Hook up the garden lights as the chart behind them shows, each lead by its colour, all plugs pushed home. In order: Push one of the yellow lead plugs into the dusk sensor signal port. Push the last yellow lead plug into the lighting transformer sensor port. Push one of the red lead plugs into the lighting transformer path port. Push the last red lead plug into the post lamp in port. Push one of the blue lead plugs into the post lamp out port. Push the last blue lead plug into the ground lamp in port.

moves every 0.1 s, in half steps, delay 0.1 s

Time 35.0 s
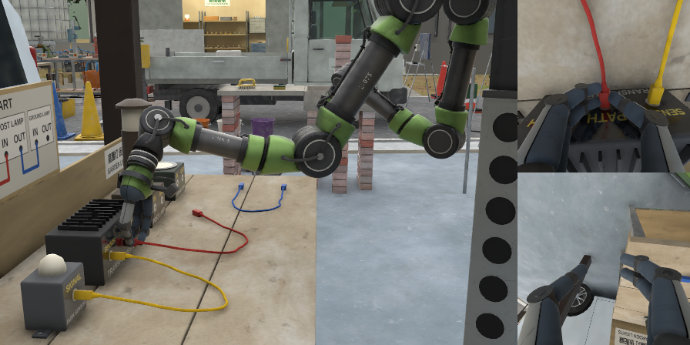C513 R554579735475594522499522402046t500468646i512531647m488531647e631571666 L432599542487599498474495404008t500514643i512489646m488490646e528559567

L502494501t500502500i500498500m500497500
L504474501500502503500t500502500i500497500m500496500
L512450508500506506500t500508500i500489499m500488500
L517434541498518517500t500519501i500480499m500482500
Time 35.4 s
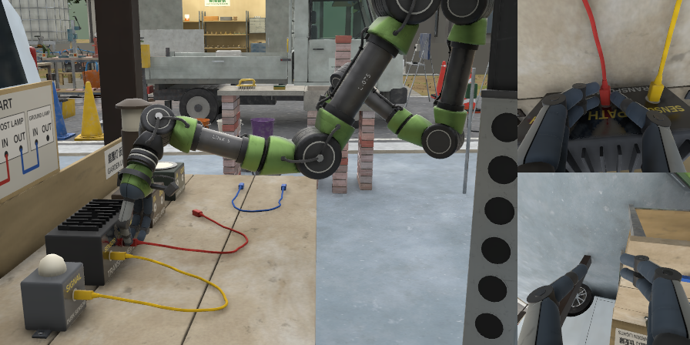C513 R553579735476595522499522402046t500468646i512531647m488531647e631571666 L432597543486599498473494404015t500518644i512485647m488486646e529559567

L520432584495530527500t500514501i500483500
L520444623495536530500t500507501i500490500m500490500
L519458646495534527500i500498500
L523472654497532519500
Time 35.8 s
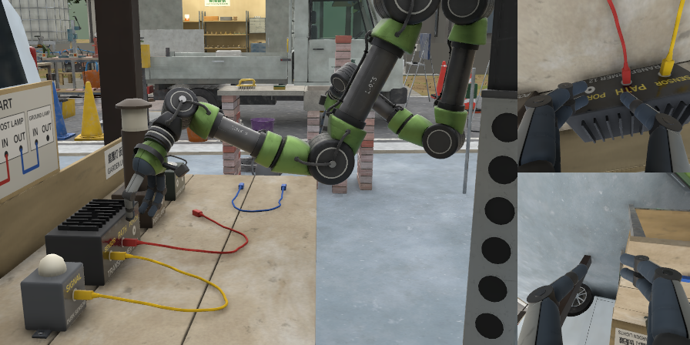C513 R553579735475594522499522402046t500468646i512531647m488531647e632571665 L435587557472596499460487409046t500532645i512468646m488470646e537563571

L529482657501528511500
L538490655502528504500
L548496652504526498500t500501500
L559502649502528494500
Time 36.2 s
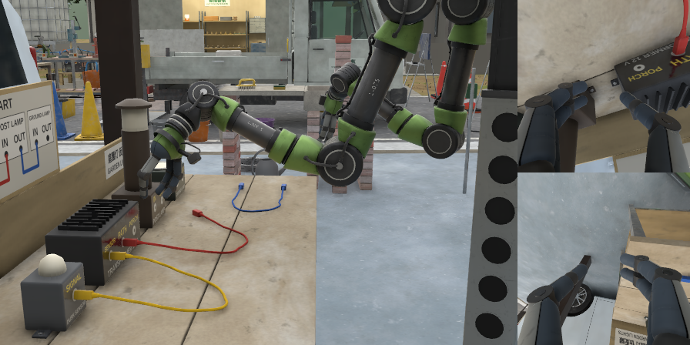C513 R553579735475595522499522402046t500468646i512531647m488531647e632571666 L439584583466594503446484417046t500532645i512468646m488469646e545566577

L569506644504528493500
L580518637504532490500
L583528627504532490500
L576542602502532494500
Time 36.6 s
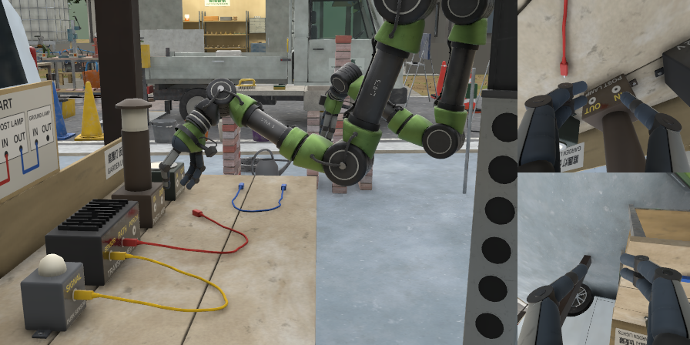C513 R553579735475594522499522402046t500468646i512531647m488531647e632571665 L450586607471595510433487427047t500533645i512469646m488469646e550567581

L559550572503528497500
L537540540
hold
hold
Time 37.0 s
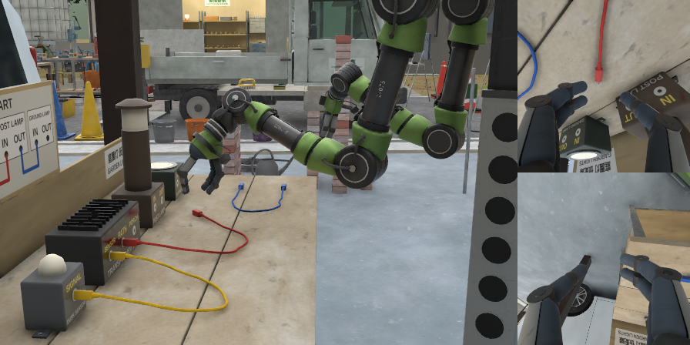C513 R554579735475594522499522402046t500468646i512531647m488531647e632571666 L459593619475596514423489437047t500533645i512469646m488469646e557569581

hold
hold
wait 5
L498520499502500489500t500495500i500504500m500505500
L497542497504500477500
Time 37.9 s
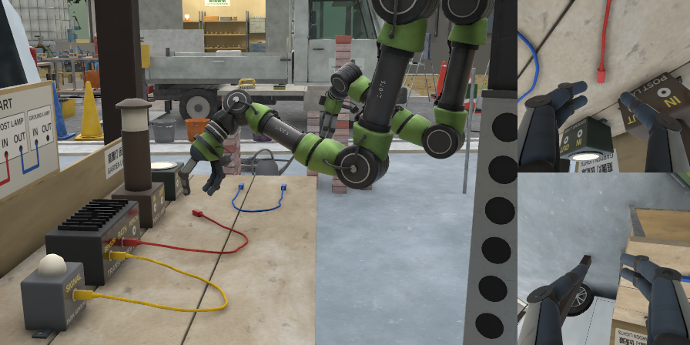C513 R553579735475594522499522402046t500468646i512531647m488531647e632571666 L459594619475596515422490438047t500533645i512469646m488469646e558569581

L497560497505500470500i500504500
L498566496505500470500t500495500i500504500m500505500
L500556497503500479500t500495500i500504500m500505500
L500544497i500504500
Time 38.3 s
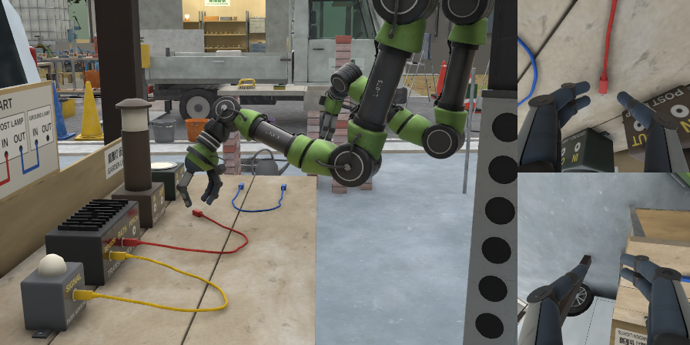C513 R553579735475594522499522402046t500468646i512531647m488531647e632571666 L459602619489598517422502438037t500527645i512473646m488474646e553568582

L501524498t500495500i500504500m500505500
Lt500496500i500504500m500504500
Lt500496500i500504500m500504500
L503502500t500496500i500504500m500504500
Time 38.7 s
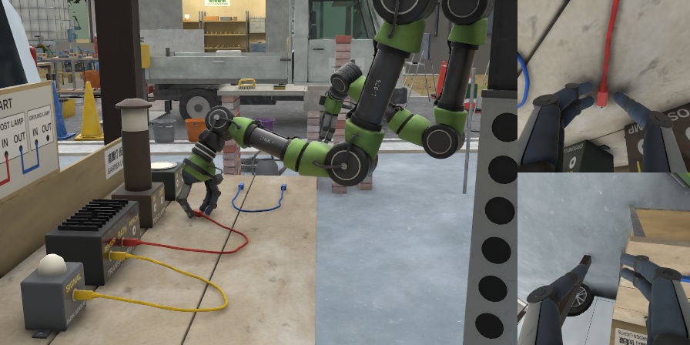C513 R553579735475594522499522402046t500468646i512531647m488531647e632571665 L459608619494598518422507438026t500522645i512478646m488480646e552568582

Lt500496500i500504500m500504500
Lt500496500i500504500m500504500
Lt500496500i500504500m500505500
Lt500496500i500504500m500505500
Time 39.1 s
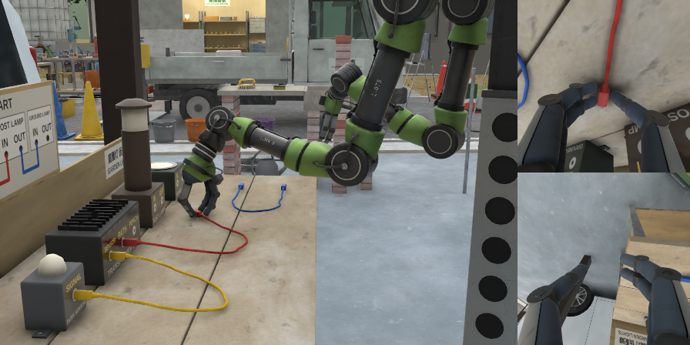C513 R553579735475594522499522402046t500468646i512531647m488531647e632571666 L459608619494598518422506438017t500517645i512483646m488485646e552568582

Lt500496500i500504500m500505500
Lt500501500i500504500m500499500
Li500504500
Li500501500m500499499
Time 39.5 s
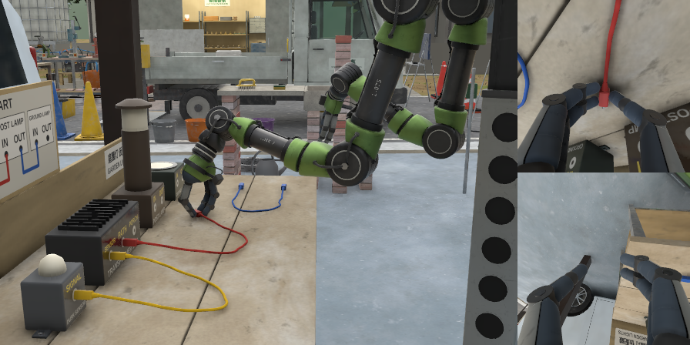C513 R553579735475594522499522402046t500468646i512531647m488531647e632571666 L459608619494598518422506438013t500516645i512486646m488486647e552568582

Lt500488495i500508497m500511496
Lt500476488i500516492m500521491
L500488500500496500500t500468481i500523488m500526487
L498466499502492501500t500471483i500523488m500525488
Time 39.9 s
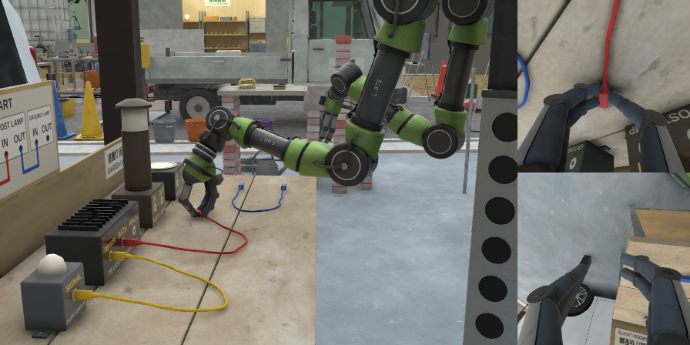C513 R553579736475594522499522402046t500468646i512531647m488531647e632571666 L459608619494598518422507438008t500513644i512488646m488488646e552568582

L486444498500480506500t500477488i500519491m500521490
L470432495502466513500t500481492i500516493m500519492
L454436489503454515500
L445448479504448517500
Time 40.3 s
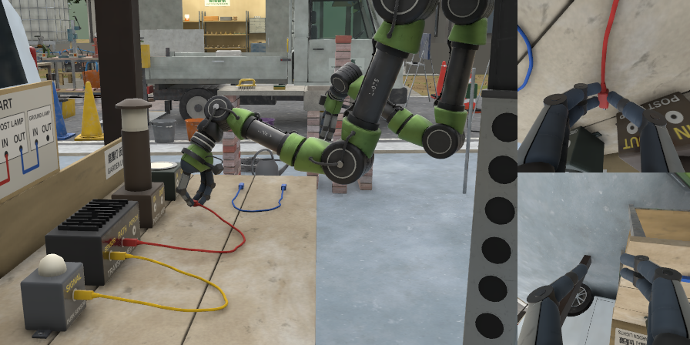C513 R553579735475594522499522402046t500468646i512531647m488531647e632571666 L456600619488598517431504428008t500513644i512488646m488488646e550567584

L452466464504444511500
L469484447507444501500
L490498436509444492500
L508510430513446482500
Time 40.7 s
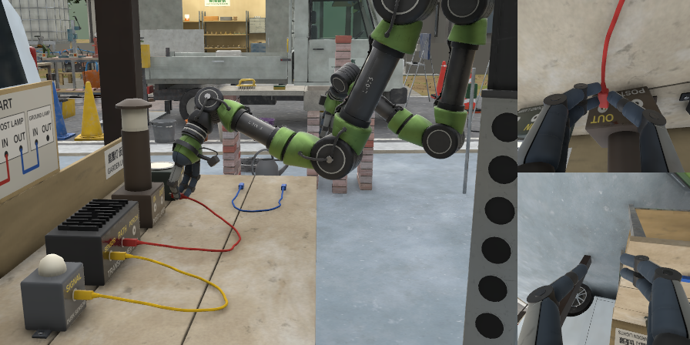C513 R553580736475595522499522402046t500468646i512531647m488531647e632571666 L448594613478596515456504410008t500513644i512488646m488488646e544565586

L511518438513452479500
L501522456510460482500
L491518474506472490500
hold
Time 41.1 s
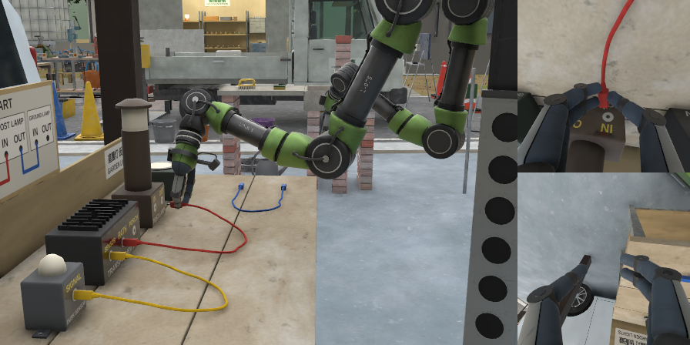C513 R553579735475594522499522402046t500468646i512531647m488531647e632571665 L449598603484597516483514402008t500513644i512488646m488488646e540564583

L497504495
hold
hold
L497498500500506497500
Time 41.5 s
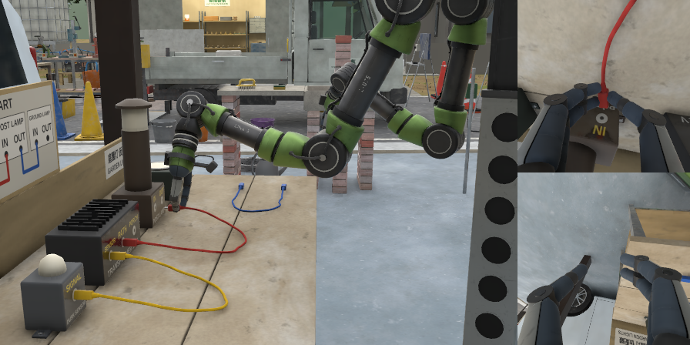C513 R553579735475594522499522402046t500468646i512531647m488531647e632571665 L448599602484597516487515402008t500513644i512488646m488488646e538563583

L493498499500512497500
L487496500501518496500
L486496498501518496500
L482496500500514497500
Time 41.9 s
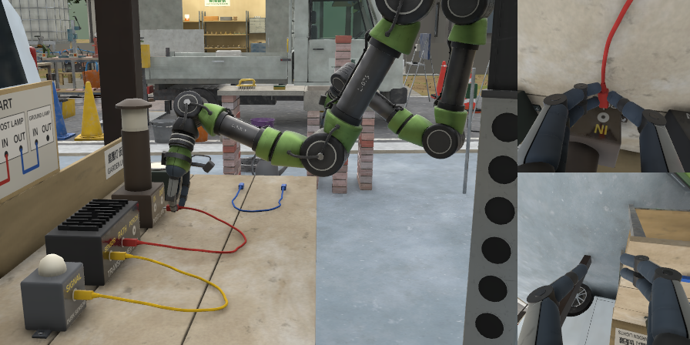C513 R553579735475594522499522402046t500468646i512531647m488531647e632571665 L446599602488598518481515403008t500513644i512488646m488488646e537562583

L479498500
L477498502
L476498503
L477498502
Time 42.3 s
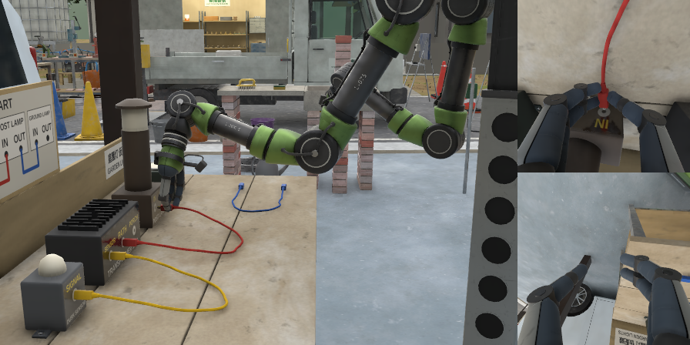C513 R553579735475594522499522402046t500468646i512531647m488531647e632571665 L443598602490598518476515404008t500513644i512488646m488488646e534561584

L479498503
L477498502t500480490i500518492m500521490
L476498503t500477488i500520490m500524488
L477498502t500475486i500522489m500526486
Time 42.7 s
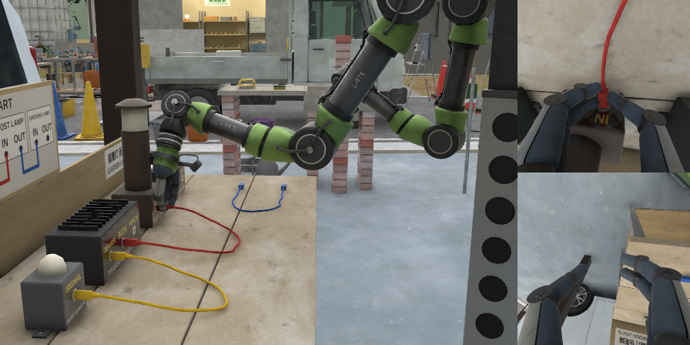C513 R554579735475594522499522402046t500468646i512531647m488531647e632571665 L440598603490598518476515404008t500513644i512488646m488488646e531559585

Lt500473485i500523488m500527486
Lt500472483m500525487
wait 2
L494498500t500485493i500512495m500513495
L501498498t500500501i500501500m500501500
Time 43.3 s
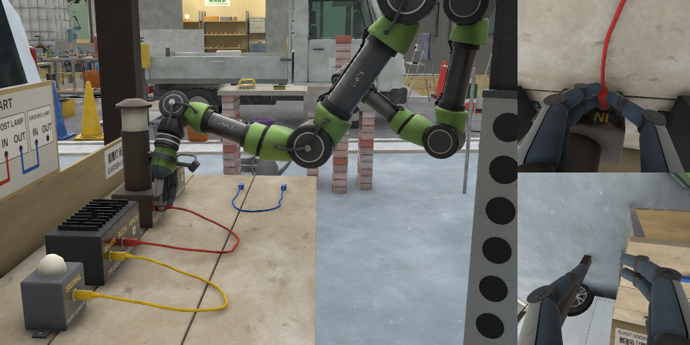C513 R554579736475594522499522402046t500468646i512531647m488531647e632571666 L439599603491598518476515404007t500512643i512488646m488488646e529558585

L501498498t500502500i500499500m500499500
L501494498t500503500i500498500m500498500
L503476500500502503500t500503499i500497499m500497499
L507454504499508504500t500509501i500492500m500491500
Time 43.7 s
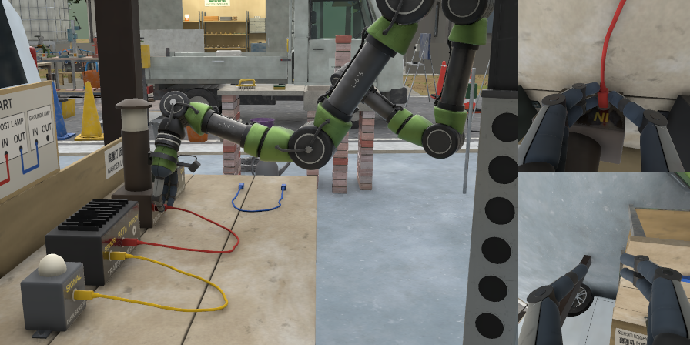C513 R553580736475595522499522402046t500468646i512531647m488531647e631571666 L439599603490598518476515404012t500515644i512485646m488485647e530559585

L520444520495524515500t500517501i500482500m500484500
L530446545490540523500t500514501i500485500
L539454581488550529500t500509501i500491500
L541460612485554532500
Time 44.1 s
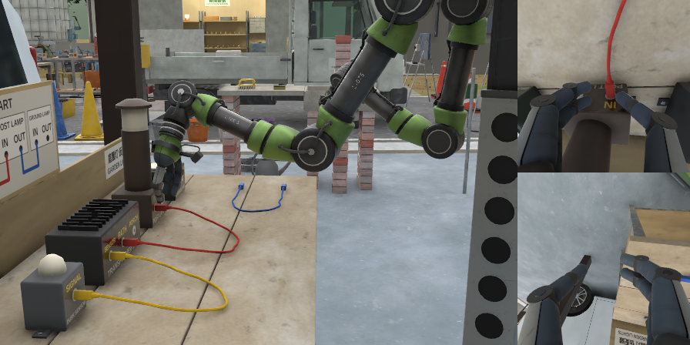C513 R553579735475594522499522402046t500468646i512531647m488531647e632571665 L441591606485597517465511407039t500529645i512471646m488473647e534560585

L543470634487554531500t500502500m500498500
L546476645488554526500t500501500
L551482649492552522500
L558486647494550516500
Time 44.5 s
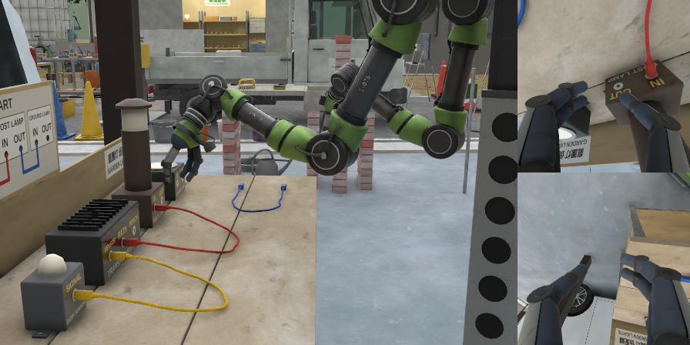C513 R553579736475594522499522402046t500468646i512531647m488531647e632571665 L447586626473595515438495422046t500532645i512469646m488469646e543564590

L563490644496550510500
L569494641495550506500
L575500639496552502500
L582504634496554502500
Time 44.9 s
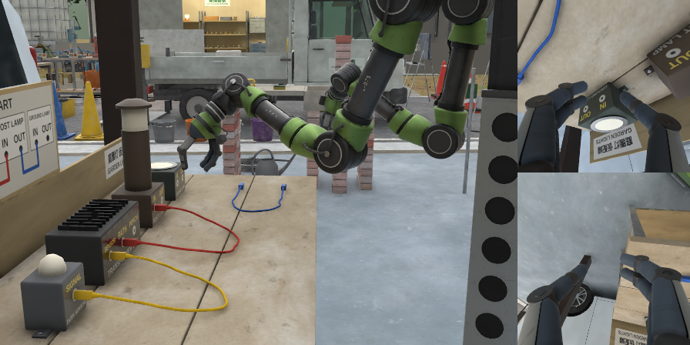C513 R553579735475594522499522402046t500468646i512531647m488531647e632571665 L457584651472594520418487444046t500532645i512469646m488469646e547564596

L590510628496558499500
L597514620494560498500
L597524605494564498500
L591532587494564500500
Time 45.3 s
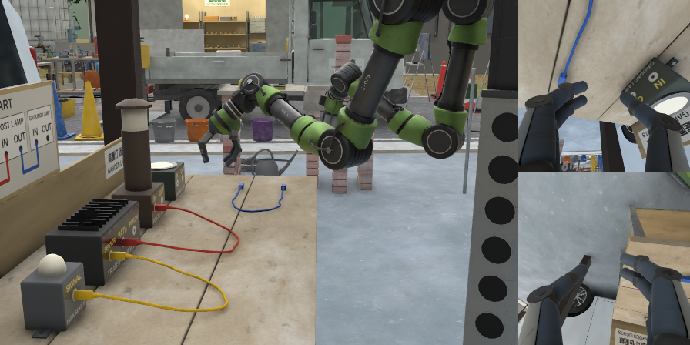C513 R553579736475595522499522402046t500468646i512531647m488531647e632571665 L471585673479595524405486473046t500532645i512469646m488469646e551563601

L572542560496556502500
L550544537497544503500
L527532518500528503500
hold
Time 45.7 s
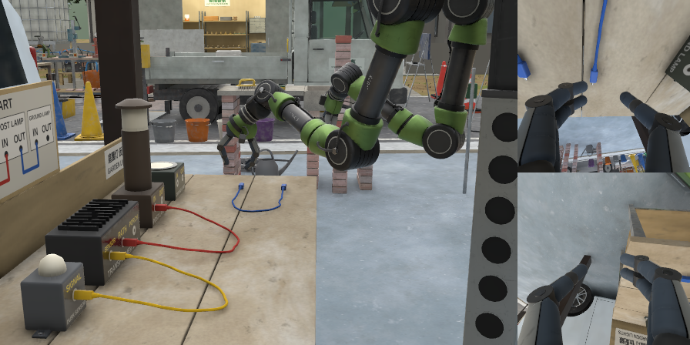C513 R554579736475594521499522402046t500468646i512531647m488531647e632571665 L484592685487596526401485506046t500532645i512469646m488469646e555564601

hold
hold
hold
L500520500493500486500t500496500i500504500m500504500
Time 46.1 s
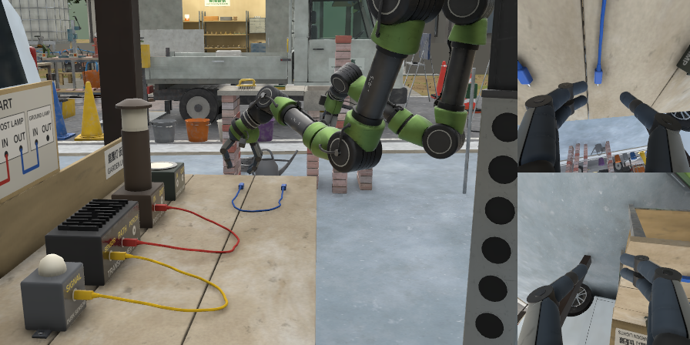C513 R553579736475594521499522402046t500468646i512531647m488531647e632571665 L485594687488595528402484512046t500532645i512469646m488469646e556565600

L500542500485502474500t500495500m500505500
L497560500482502466500i500504500
L497564500482502466500t500495500i500504500m500505500
L498554499487500475500t500495500i500504500m500505500
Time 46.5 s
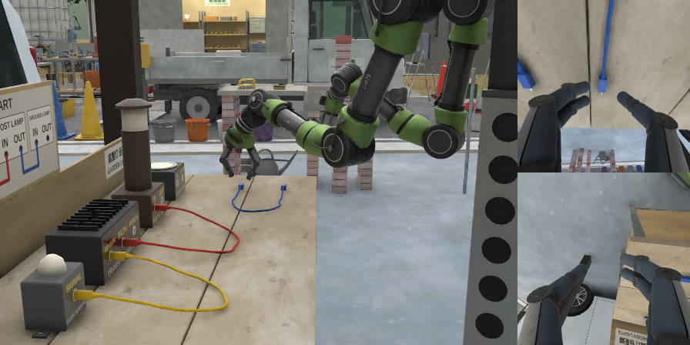C513 R553579736475594522499522402046t500468646i512531647m488531647e632571665 L485601687501598521401499513038t500528645i512473646m488473646e553563603

L503542497i500504500m500505500
L503524497t500495500i500504500m500505500
Lt500496500i500504500m500505500
Lt500496500i500504500m500505500
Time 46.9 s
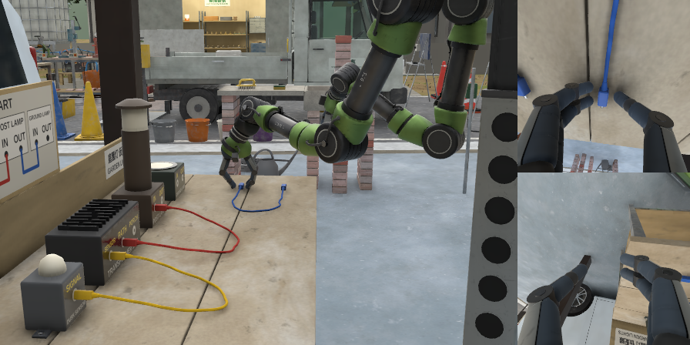C513 R553579736475594522499522402046t500468646i512531647m488531647e632571665 L485608687509598516401507513027t500522645i512477646m488479646e549561606

Lt500496500i500504500m500505500
Lt500496500i500504500m500505500
Lt500496500i500504500m500505500
Lt500496500i500504500m500505500
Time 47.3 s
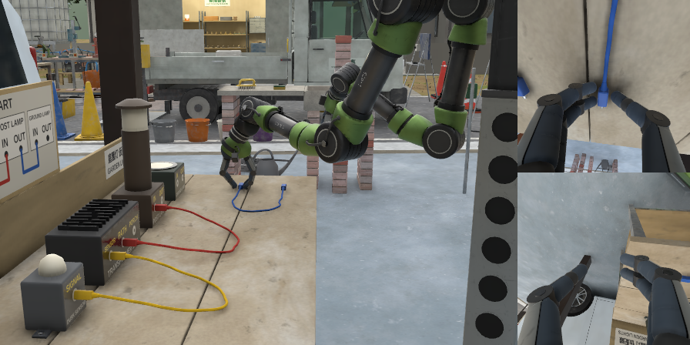C513 R553580736475594521499522402046t500468646i512531647m488531647e632571665 L485608687509598516401507513018t500518645i512482646m488484647e549560606

Lt500496500i500504500m500505500
Lt500496500i500504500m500505500
Lt500501500i500504500m500500499
Li500504500m500499499
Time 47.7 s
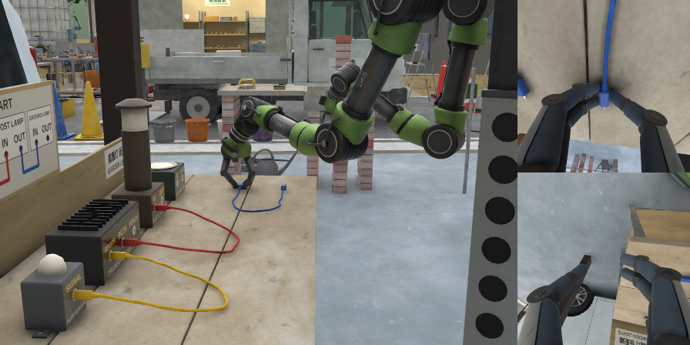C513 R554579736475594522499522402046t500468646i512531647m488531647e632571665 L485608687509598516401507513012t500516645i512486646m488488647e549560606

Lt500494498i500503499m500506498
Lt500482492i500511495m500516494
Lt500471484i500520490m500524489
L503488497500496500500t500469482i500523488m500526487
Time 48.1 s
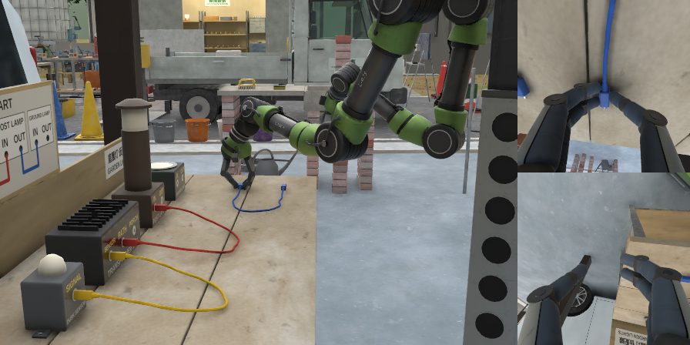C513 R554580736475594521499522402046t500468646i512531647m488531647e632571665 L485608687509598516401507513009t500514644i512488646m488489646e549560606

L501464496502490501500t500471483
L499436486506474505500t500474486i500521490m500524488
L496420470509456511500t500480491i500517493m500520491
L493418449513444516500t500481491i500516493
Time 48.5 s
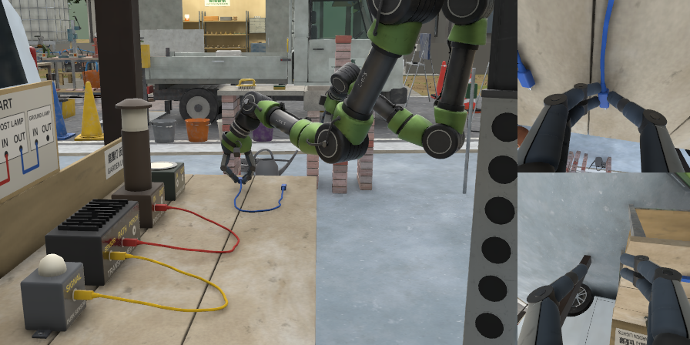C513 R553580736475595521499522402046t500468646i512531647m488531647e632571665 L485602686506598519400506505007t500513643i512488646m488489646e549561606

L488426429513436519500t500479490i500517492m500521490
L479438408511432518500t500476488i500519491m500523489
L470450387510430516500t500473485i500522489m500525487
L462464370508430509500t500472484i500523488m500526486
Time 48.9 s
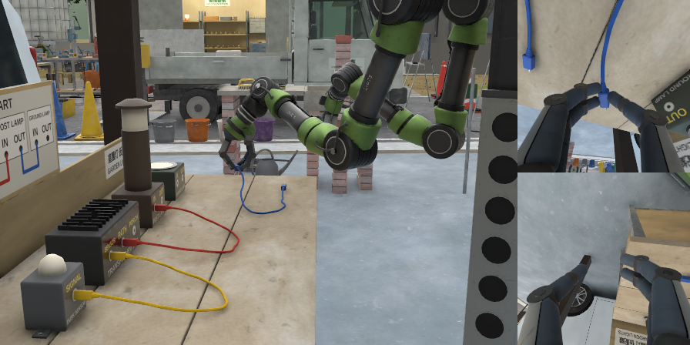C513 R554579736475594521499522402046t500468646i512531647m488531647e632571665 L482590674489596525405497469007t500513644i512488646m488489646e554564601

L455474356506430502500
L449486348507430495500
L443498345508432488500
L436510347509434481500
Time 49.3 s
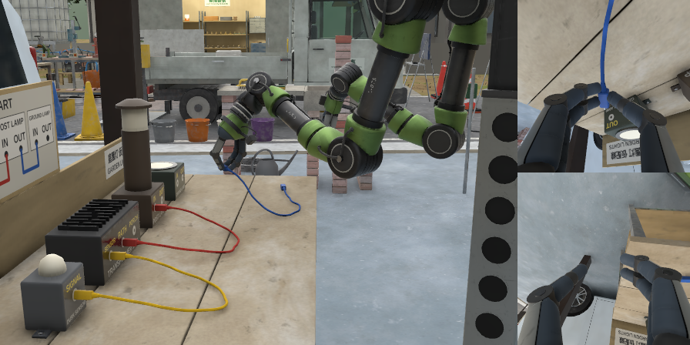C513 R553579736475594521499522402046t500468646i512531647m488531647e632571665 L474586650478595522425498434007t500513643i512488646m488489646e555567593

L431520356511434475500
L425532372512436474500
L418544393515436473500
L418550421513442479500
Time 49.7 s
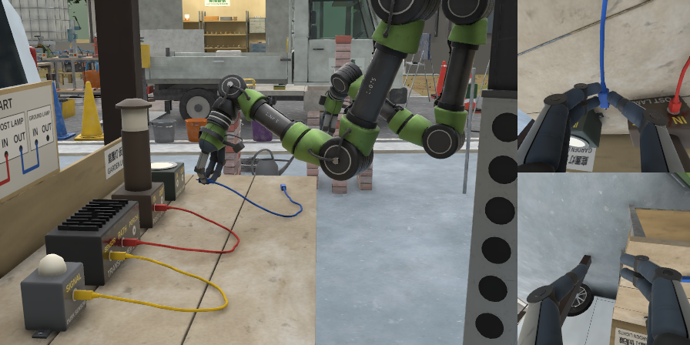C513 R553579735475594521499522402046t500468646i512531647m488531647e632571666 L463590627483596522455512411007t500513643i512488646m488489646e550566588

L422554449510454485500
L441544473505468491500t500473485m500527485
L465526488
hold
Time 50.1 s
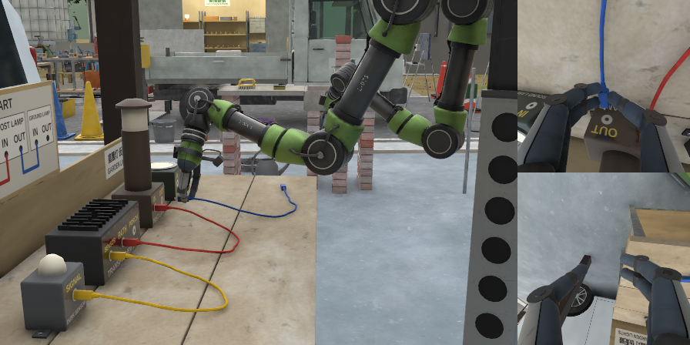C513 R553579735475594522499522402046t500468646i512531647m488531647e632571665 L451598619486596523481520404007t500513644i512488646m488489646e539563588

Lt500475487i500521489m500525487
Lt500481491i500517492m500521490
Lt500482492i500516493m500520490
hold
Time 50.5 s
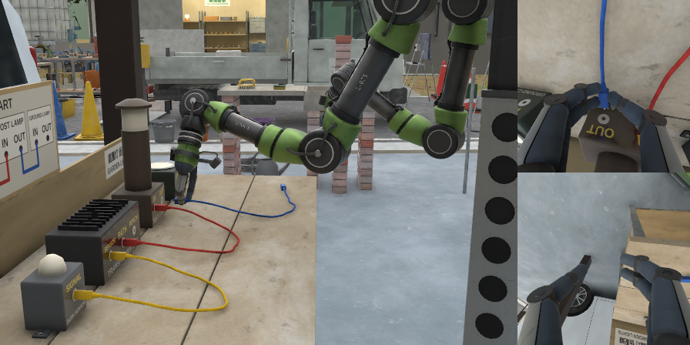C513 R553579735475594522499522402046t500468646i512531647m488531647e632571665 L450599619486596523482520404007t500513644i512488646m488489646e537562588

hold
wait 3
L497498500502506501500
L492498501502510501500
L489496501500514500500
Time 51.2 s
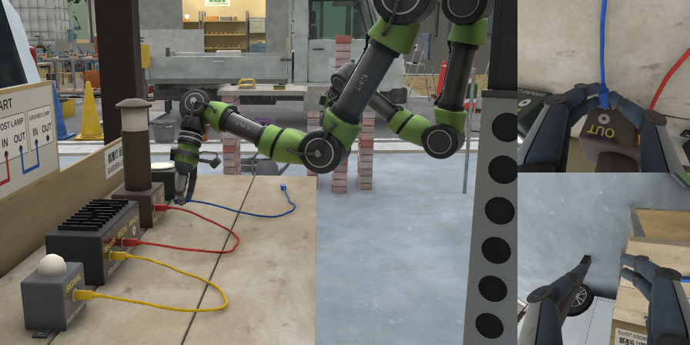C513 R553579735475594522499522402046t500468646i512531647m488531647e632571665 L449599619486596523481520404008t500514644i512489646m488489646e537562588

L487496500499514502500
L482496500499510502500
L479498500
L476498503
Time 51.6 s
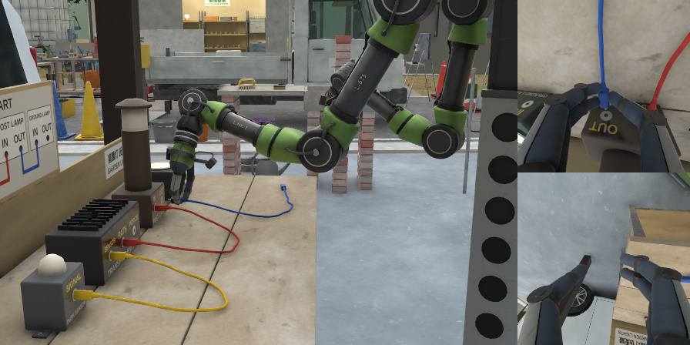C513 R553579735475594522499522402046t500468646i512531647m488531647e632571665 L447599619487596524474520405008t500514644i512489646m488489646e536561588

L476498503
L477496502
L479498500
L476498503t500478490i500518491m500523488
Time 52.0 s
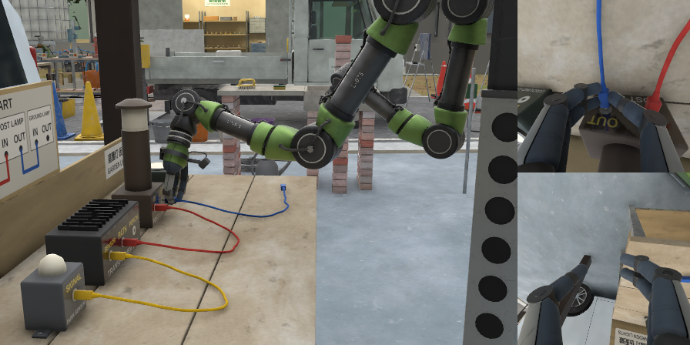C513 R553579735475594522499522402046t500468646i512531647m488531647e632571665 L443599619487596524473520406008t500513644i512488646m488489646e533559589

L473498503502500501500t500476488i500521490m500525487
L475498502t500473486i500523488m500527485
L477498502t500471483m500525487
hold
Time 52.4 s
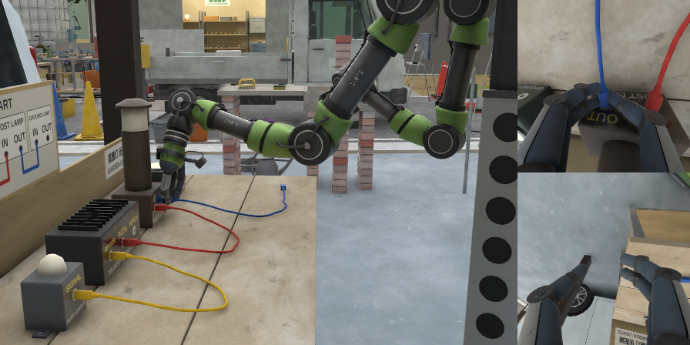C513 R554579735475594522499522402046t500468646i512531647m488531647e632571666 L441599619488596524473520406007t500513644i512488646m488489646e530558590

Lt500472483
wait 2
L493498502t500485493i500512495m500514494
L500498500t500500501i500501500m500501500
L503498500t500502500i500499500m500499500
